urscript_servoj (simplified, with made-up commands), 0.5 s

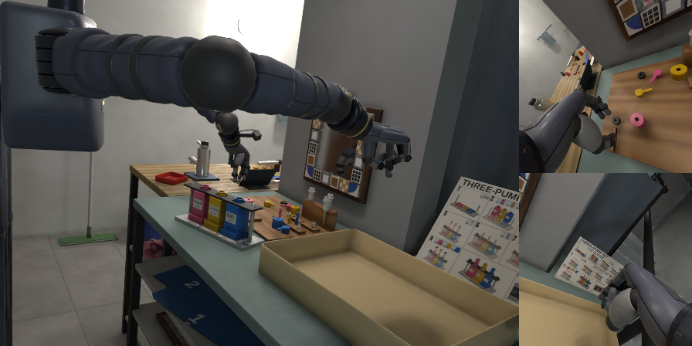R joints 94 62 -99 96 40 -40 62, 688 -331 295, 43 1 -90, 90 -1 43, 0, tips 21 44 80, 18 47 124, 6 44 75, -10 40 66, -22 39 60. L joints 93 45 -119 96 51 -71 110, 592 305 110, -1 0 -100, -72 -69 1, 35, tips 15 -22 124, 24 -72 126, 7 -72 126, -10 -40 66, -21 -39 60. Torso joints 791. Base. Camera 91 -1023 456, 39 89 -22, 92 -37 12
right: servoj([1.6487, 1.0753, -1.7215, 1.6815, 0.7023, -0.6933, 1.0838])
right: rq_move(255)
right: set_thumb([0.021, 0.044, 0.080])
right: set_index([0.018, 0.047, 0.124])
right: set_middle([0.006, 0.044, 0.075])
right: set_ring([-0.010, 0.040, 0.066])
right: set_little([-0.022, 0.039, 0.060])
left: servoj([1.6297, 0.7800, -2.0819, 1.6735, 0.8860, -1.2436, 1.9217])
left: rq_move(161)
left: set_thumb([0.015, -0.022, 0.124])
left: set_index([0.024, -0.072, 0.126])
left: set_middle([0.007, -0.072, 0.126])
left: set_ring([-0.010, -0.040, 0.066])
left: set_little([-0.021, -0.039, 0.060])
set_torso([0.791])
set_base([0.000, 0.000, 0.0000])

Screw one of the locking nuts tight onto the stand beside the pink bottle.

right: servoj([1.6632, 1.0762, -1.7212, 1.6817, 0.7219, -0.6995, 1.0680])
right: set_index([0.018, 0.048, 0.125])
right: set_little([-0.023, 0.038, 0.060])
left: servoj([1.5414, 0.7433, -2.1231, 1.4985, 0.8674, -1.1250, 1.9366])
left: set_index([0.024, -0.072, 0.125])
left: set_little([-0.021, -0.039, 0.059])
set_torso([0.785])
set_base([0.000, 0.000, -0.0002])
